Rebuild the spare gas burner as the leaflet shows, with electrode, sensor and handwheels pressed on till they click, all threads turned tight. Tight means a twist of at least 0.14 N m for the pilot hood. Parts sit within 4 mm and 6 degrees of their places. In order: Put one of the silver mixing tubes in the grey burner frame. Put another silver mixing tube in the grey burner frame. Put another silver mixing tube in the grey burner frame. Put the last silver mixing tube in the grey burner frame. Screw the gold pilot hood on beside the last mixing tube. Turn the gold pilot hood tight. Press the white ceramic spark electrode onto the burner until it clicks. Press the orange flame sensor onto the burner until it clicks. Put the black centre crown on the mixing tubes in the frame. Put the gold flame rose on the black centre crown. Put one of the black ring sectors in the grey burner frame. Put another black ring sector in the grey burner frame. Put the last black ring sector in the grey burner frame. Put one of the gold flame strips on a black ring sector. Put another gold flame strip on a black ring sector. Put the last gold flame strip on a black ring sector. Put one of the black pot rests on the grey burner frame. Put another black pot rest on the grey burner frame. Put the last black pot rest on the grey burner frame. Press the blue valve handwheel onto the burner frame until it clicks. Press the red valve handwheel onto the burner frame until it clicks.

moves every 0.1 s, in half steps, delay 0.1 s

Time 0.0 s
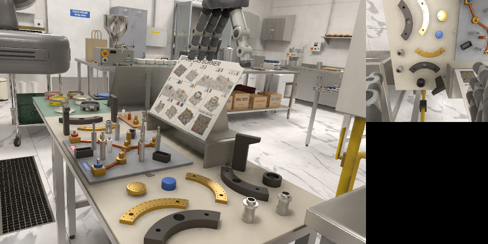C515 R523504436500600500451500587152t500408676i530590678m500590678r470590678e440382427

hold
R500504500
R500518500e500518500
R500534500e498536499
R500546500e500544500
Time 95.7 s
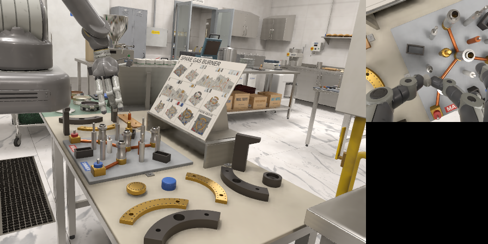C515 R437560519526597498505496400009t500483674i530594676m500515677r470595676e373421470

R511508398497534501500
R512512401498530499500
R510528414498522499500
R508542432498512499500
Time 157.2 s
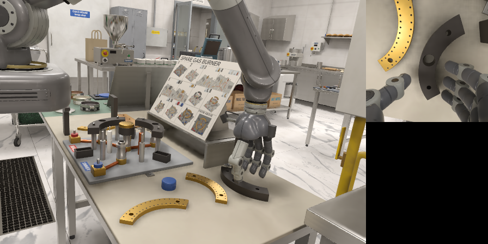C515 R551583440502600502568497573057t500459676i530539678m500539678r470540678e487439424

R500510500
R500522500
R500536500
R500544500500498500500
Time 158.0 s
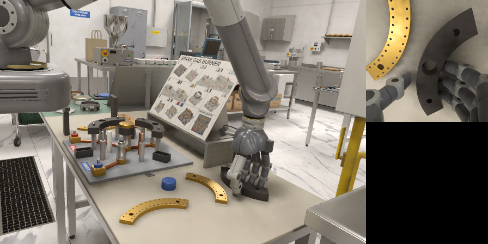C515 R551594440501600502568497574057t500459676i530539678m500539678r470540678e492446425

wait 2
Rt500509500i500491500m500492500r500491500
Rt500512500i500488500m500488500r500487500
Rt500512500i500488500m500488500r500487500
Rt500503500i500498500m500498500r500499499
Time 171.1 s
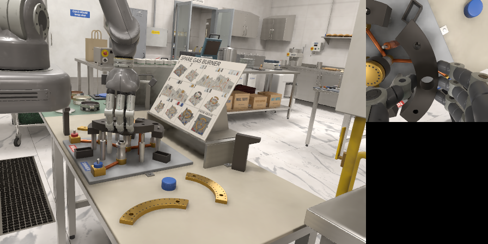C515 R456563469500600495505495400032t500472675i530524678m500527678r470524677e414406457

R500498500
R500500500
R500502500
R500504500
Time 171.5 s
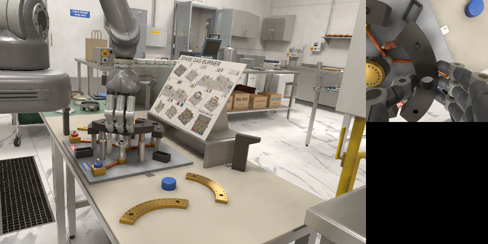C515 R456565469500600495505495400032t500472675i530524678m500527678r470524677e414407459

R500506500m500481494
R500506500
R500506500
R500506500
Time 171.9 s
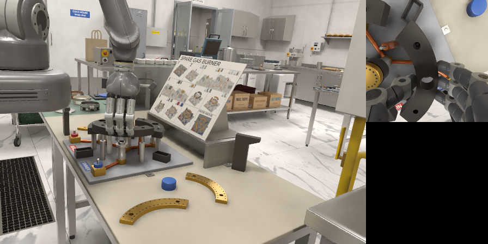C515 R456567469500600495505495400032t500472675i530524678m500527678r470524677e416408461

R500506500
R500504500
R501504498
R498506499
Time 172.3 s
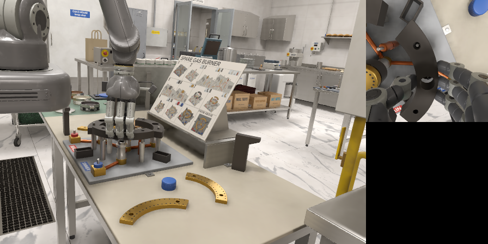C515 R456569469500600495505495400032t500472675i530524678m500527678r470524677e418409463

R500506500
R500504500
R500504500
R501506498
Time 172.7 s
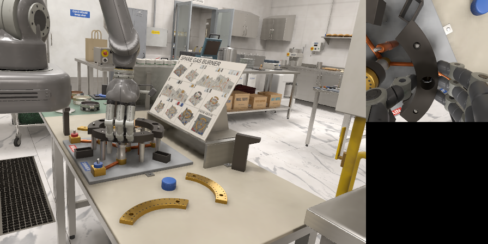C515 R456572469500600495505495400032t500472675i530524678m500527678r470524677e420411464

R500506500
R500506500
R498502499
R500494500t500529488
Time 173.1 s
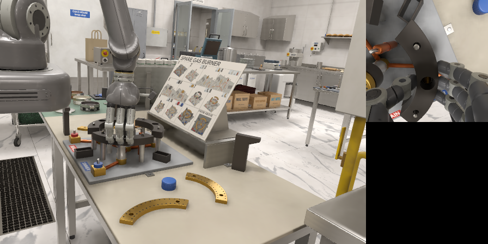C515 R456574470500600496505496400031t500473675i530524678m500527678r470524677e422412465

hold
R500496500
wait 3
Rt500528489m500482494
R498502499t500514496i500493498m500491498r500493498
Rt500499500i500501500m500500501r500501500
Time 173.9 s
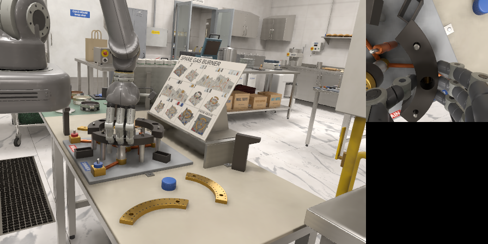C515 R456574470500600496505496400032t500472675i530524678m500527678r470524677e423412465

Rt500498500i500502500m500502500r500502500
R498500499t500497500i500503500m500503500r500503500
Rt500497500i500503500m500504499r500504500
R501496498t500491500i500510500m500508500r500509500
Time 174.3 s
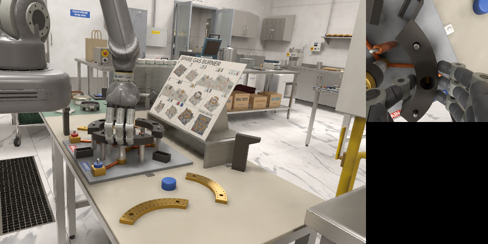C515 R456574470500600496505496400037t500469676i530527678m500530678r470527677e423412465

R501484498t500491500i500510500r500509500
R501468498t500493500r500507500
R509444497
R524430492500504500500r500502501
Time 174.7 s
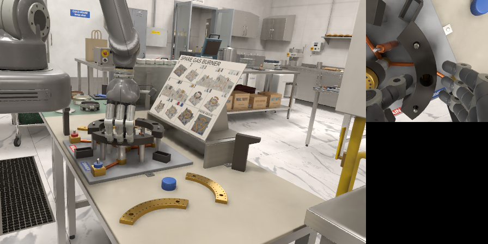C515 R457566469500600496505496400053t500461676i530537678m500537678r470536678e417407459

R550450482500514500500
R573480476499524502500
R584504473497530501500
R581518474500534500500
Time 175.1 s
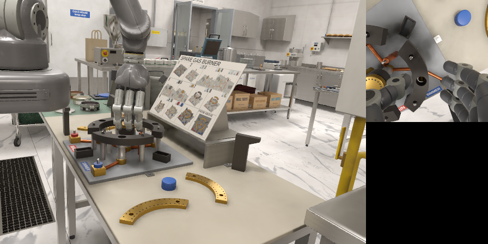C515 R471560464499600496488496401053t500460676i530537678m500537678r470537678e420407458

R577526473501536498500
R576530475501534498500
R576530475501534498500
R574528474501534498500
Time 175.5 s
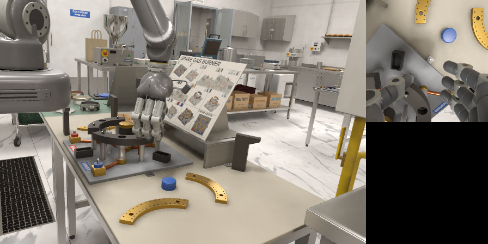C515 R488566459498600497462497408054t500460676i530537678m500537678r470537678e434415466

R574528474501534498500
R574530474502534497500
R575530477502534497500
R573528476501534498500
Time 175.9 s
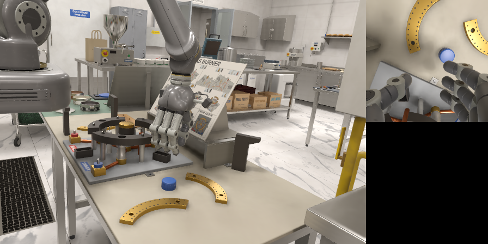C515 R505573453498600499439498421054t500460676i530537678m500537678r470537678e449425470

R574528474501536498500
R574530474499534497500
R573532476499530497500
R567534477501524498500
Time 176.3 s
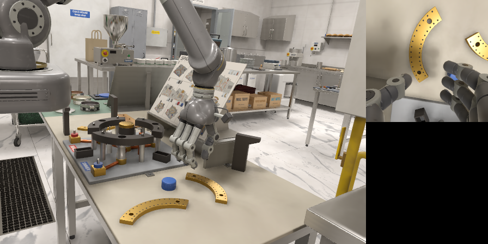C515 R521580447498600499420498439054t500460676i530537678m500537678r470537678e461438473

R550532482502514497500
R528526490
R511514498
R502504501
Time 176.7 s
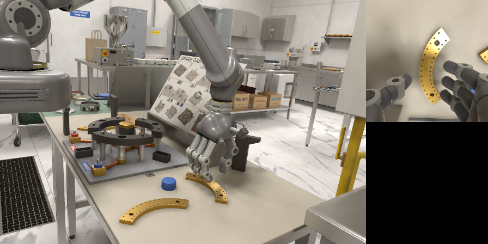C515 R529586444499600500417499445054t500460676i530537678m500537678r470537678e468444472

R500498500500500500500
hold
hold
R500516500t500501500m500499500r500499500
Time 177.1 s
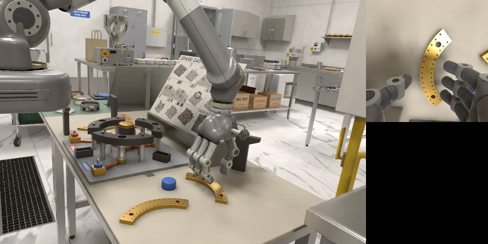C515 R529586444499600500417499445054t500460676i530537678m500537678r470537678e468444472

R500532500i500499500
R500538500
R500534500
R498520499
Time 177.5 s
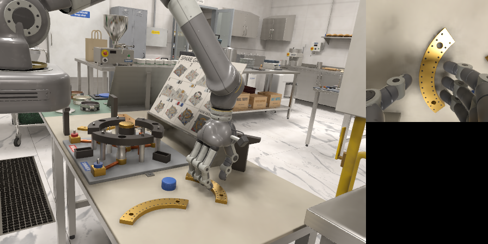C515 R529593445499600500417499445052t500461676i530537678m500537678r470537678e471449472

hold
hold
Rt500508500i500492500m500491500r500491500
R500502500t500512500i500488500m500488500r500487500
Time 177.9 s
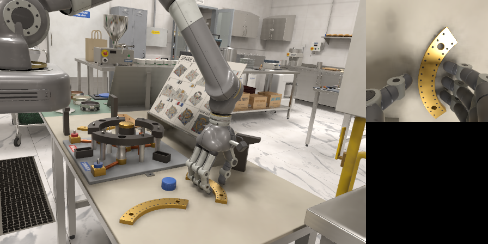C515 R529594444499600500417499445052t500461676i530536678m500536678r470536678e472449472

Rt500512500i500488500m500488500r500487500
Rt500511500i500498500m500494500r500499500
Rt500501500i500503500m500494500
Rt500505498i500496499m500497499r500495498
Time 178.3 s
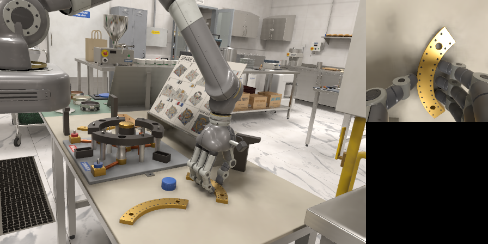C515 R529594444499600500417499445029t500472676i530528678m500524678r470528679e472449472

Rt500516494i500487497m500492497r500485496
Rt500528488i500482495m500486495r500480494
Rt500530487i500482495m500485495r500480494
Rt500530487m500486495
hold
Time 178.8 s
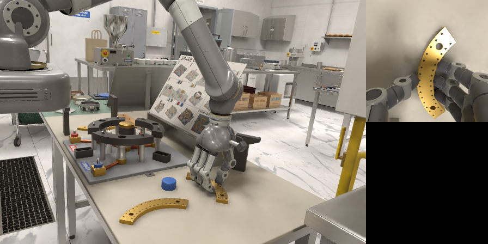C515 R529594444499600500417499445024t500473675i530526678m500521677r470525678e472449472

Ri500483494
R501502503500502500500
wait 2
R500502500500496500500
R500502500500490500500
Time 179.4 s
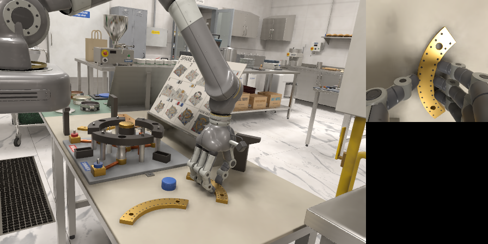C515 R529594444499600500417499445024t500474675i530526678m500521677r470525678e472449472

R500502500500484500500
R500504500499480502500
R500504500499476502500t500526489
R499508502499474502500
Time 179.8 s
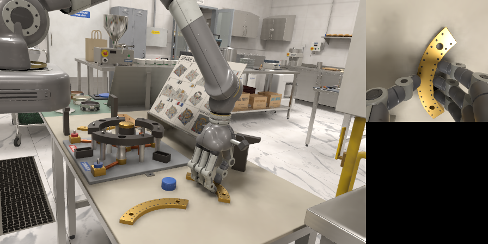C515 R529593444500600500426500433013t500482672i530524677m500518676r470522678e472447470

R499510502499474502500
R498510503499476502500
R496510502499482502500t500521491i500484495m500489496r500484495
R496510502498488503500
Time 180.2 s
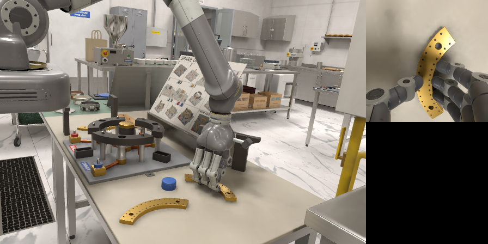C515 R529593444501600500438501422013t500481672i530524677m500518676r470522678e473446468

hold
R496510502
R496510502499498502500
Rt500519492i500488497m500494498r500488496
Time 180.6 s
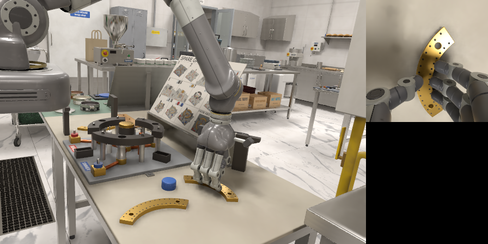C515 R529593444500600499440500420010t500481673i530521677m500514675r470519677e473446468

Rt500518493i500489497m500495499r500490497
Rt500517493i500490497
R496512502t500509496i500495498m500501500r500496498
R496514502t500494501i500506500m500512502r500507501
Rt500483503i500513501m500518503r500515502
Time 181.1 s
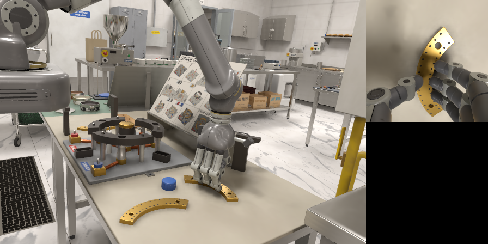C515 R529593444500600499440500420011t500481673i530522677m500516675r470519676e473446468

R496508502t500480503i500514501m500520503r500516502
R496496502t500478504i500511501r500513501
R500482504498500503500t500478504i500505501m500506500r500505500
R503468502495502504500t500491502i500501501r500501500
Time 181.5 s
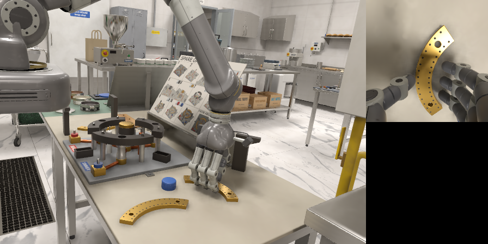C515 R529591445499600499440499420050t500462676i530535678m500535678r470535678e472445469

R504466500495502504500t500501500
R502480501498502503500i500499500
hold
hold
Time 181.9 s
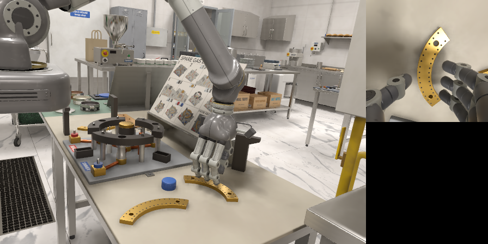C515 R529587445497600497439496421050t500462676i530535678m500535678r470535678e469444470

hold
Rt500501500
hold
Rt500498501i500505501m500502501r500504501
Rt500484505i500520503m500516504r500520503
Rt500464505i500552500m500536504r500552500
Rt500452500i500575484m500547500r500576484
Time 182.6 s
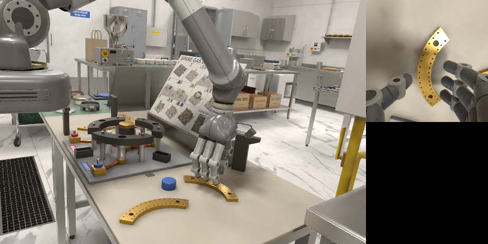C515 R529587445497600497439496421065t500455679i530547681m500544681r470546681e469444470

Ri500567476m500540496r500567476
hold
Rt500485495i500517488r500518487
Rt500491497i500507495
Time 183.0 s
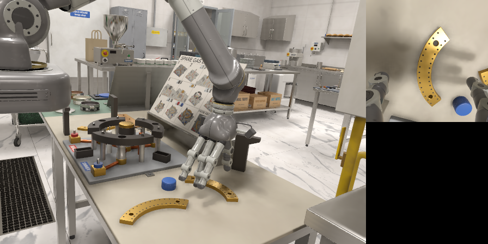C515 R529587445497600497439496421152t500414678i530620660m500589679r470620660e469444470

Rt500495498
Rt500507499m500492500
Rt500512500m500488500
Rt500511500m500489500
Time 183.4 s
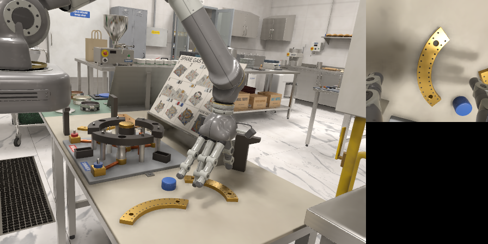C515 R529587445497600497439496421150t500412677i530623658m500585679r470625656e469444470

Rt500509499m500490499
Rt500508499m500490499
Rt500507499m500489499
Rt500507500m500488500
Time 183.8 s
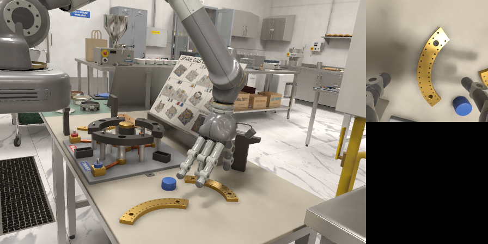C515 R529587445497600497439496421121t500425676i530623659m500569678r470625657e469444470

Rt500507500m500487500
Rt500507500m500487500
Rt500508500m500488500
Rt500509500m500487498
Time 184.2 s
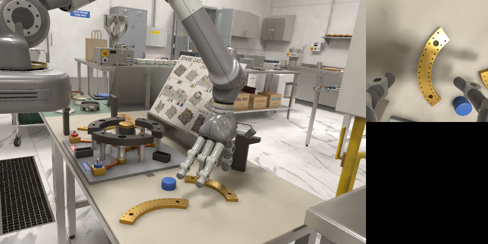C515 R529587445497600497439496421102t500431676i530623659m500556678r470625657e469444470

Rt500509500m500488493
Rt500510500m500488489
Rt500510500m500487485
Rt500510500m500489489
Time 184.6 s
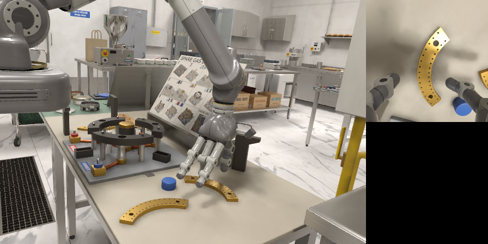C515 R529587445497600497439496421076t500441676i530623659m500540669r470625657e469444470

Rt500510499m500497493
Rt500511492m500498498
Rt500512487
Rt500512484m500498500
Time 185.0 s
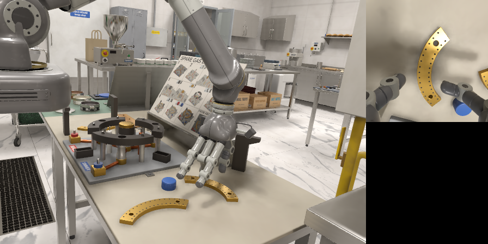C515 R529587445497600497439496421055t500454672i530623659m500533660r470625657e469444470

Rt500511490
Rt500506500i500499500m500491497r500498502
Rt500496504i500502498m500499500r500499500
Rt500499498m500501500
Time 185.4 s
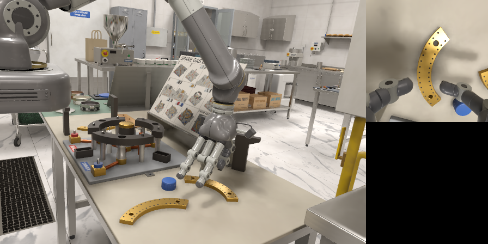C515 R529587445497600497439496421039t500465662i530620661m500527659r470624658e469444470

Rt500501495
R500498500t500504496
R500496500t500504499i500501499m500492497r500503497
R500496500t500509497i500498502m500482492r500501500
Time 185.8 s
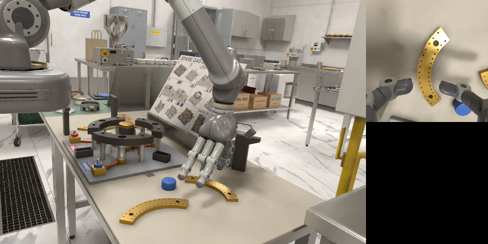C515 R529586445497600497439496421039t500466658i530622659m500529659r470619662e469444470

R500496500t500501500i500504497m500502501r500505496
R501496498497500501500t500499500
R501494498i500504496r500505496
R502494501499502502500
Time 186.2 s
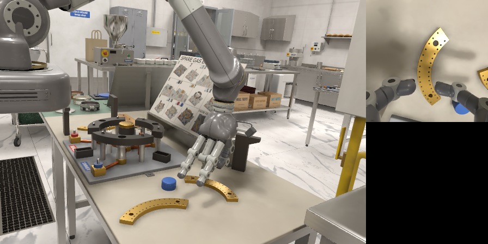C515 R529585445497600496439495421038t500468658i530624658m500529660r470624658e469444471

R500494500i500502498
R500494500499502502500i500504496r500501499
R502492501r500502498
R502492501497500501500
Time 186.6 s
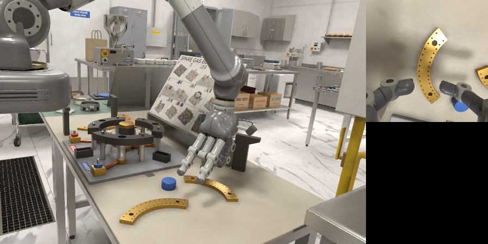C515 R529584445496600495438494422040t500467658i530622659m500531660r470623659e468443472

R500492500
R500494500499500502500
hold
R503504499
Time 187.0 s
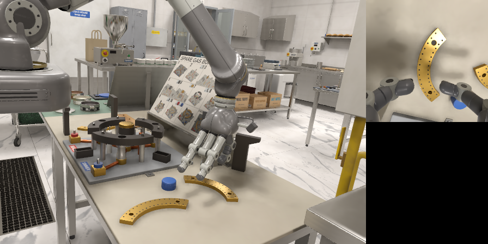C515 R529582445495600494438492422040t500467658i530622659m500531660r470623659e467443472

R500506500
R500504500
R500502500
R500502500
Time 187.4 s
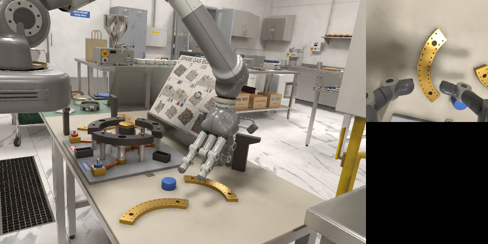C515 R530583445495600494438492422040t500467658i530622659m500531660r470623659e468444472

R500502500
hold
hold
R500514500
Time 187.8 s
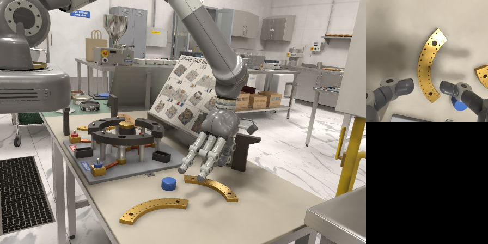C515 R530584445495600494438492422040t500467658i530622659m500531660r470623659e468444472

R500530500
R500548500
R500560500
R501552498
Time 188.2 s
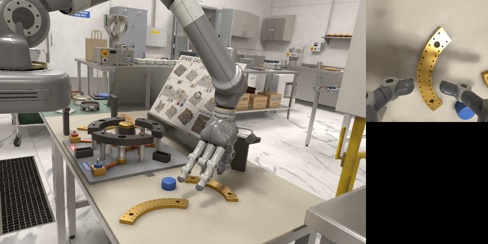C515 R530594445495600494438492422040t500467658i530622659m500531660r470623659e472451473

R500534500
R500516500
hold
hold
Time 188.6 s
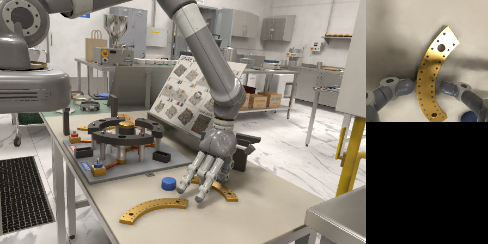C515 R530598445495600494438492422040t500467658i530622659m500531660r470623659e474454473

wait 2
Rt500509500i500502498m500492500r500502498
Rt500512500m500488500
Rt500512500m500488500
Rt500499499m500499499
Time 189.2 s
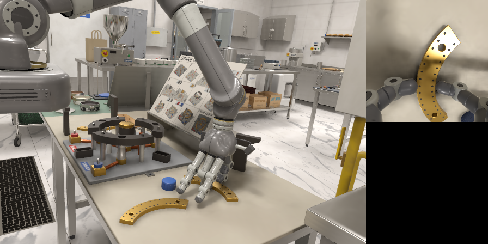C515 R530598445495600494438492422026t500474659i530621660m500524661r470622659e474454473

Rt500504496i500501499m500488493r500500499
Rt500512492i500497502m500477485r500496503
Rt500517490i500494505m500472482r500493505
Ri500493505m500475485r500494505
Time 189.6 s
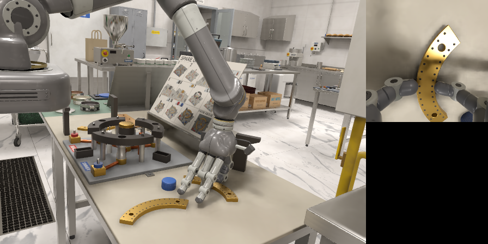C515 R530599445495600494438492422025t500474657i530615665m500522658r470614666e474454473

Rt500519490i500495504m500472484r500496503
Ri500496503m500471484r500498501
Rt500519490i500494504
Ri500497502
